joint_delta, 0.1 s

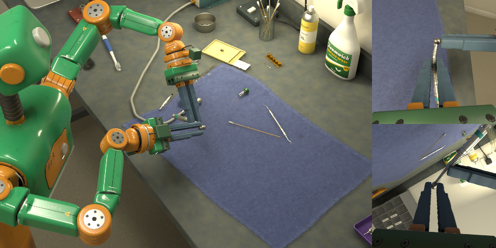R joints 77 5 -78 108 -162 66 -80, 435 166 124, 71 64 -31, -41 72 56, 9. L joints -23 114 24 95 149 -56 149, 418 213 111, 38 -62 -69, -60 -73 32, 9. Torso joints 735. Camera 688 -887 1215, -18 69 -70, 97 22 -4

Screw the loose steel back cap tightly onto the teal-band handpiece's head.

R500500500501500501500497 L501499500500500499500491
